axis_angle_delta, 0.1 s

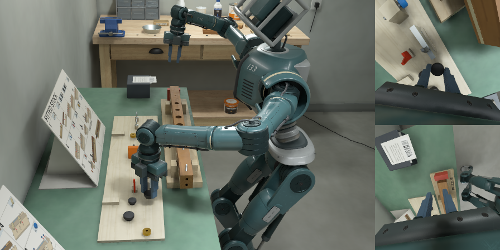R 373 -370 1082, 11 7 -99, -99 0 -11, 26. L 490 381 913, 1 0 -100, -71 71 -1, 31. Base. Camera 489 1491 1733, -9 -88 -47, -100 8 3

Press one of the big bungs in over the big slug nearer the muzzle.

right position: 0.0 0.0 0.0
left position: -0.3 -0.8 2.9; rotation: 0.01 0.01 -1.00 2.5; gripper: 0.0
base: 0.0 0.0 0.0
